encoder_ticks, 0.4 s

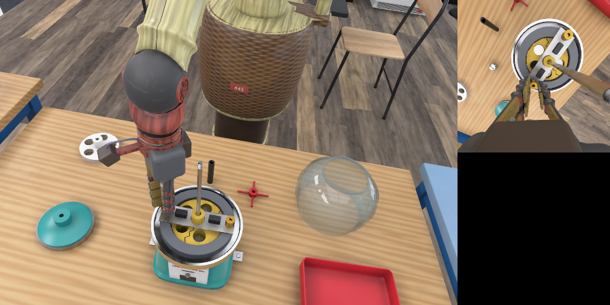R joints 3 38 28 68 0 46 -135, 724 -29 888, 0 0 -100, 74 67 1, 16. Torso joints 262. Base. Camera 1051 134 1422, -68 -11 -73, -26 96 9
2077,2478,2363,2822,2052,2571,514,16,262,0,0,2048

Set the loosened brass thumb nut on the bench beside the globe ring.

2077,2474,2362,2823,2051,2573,154,7,262,0,0,2048
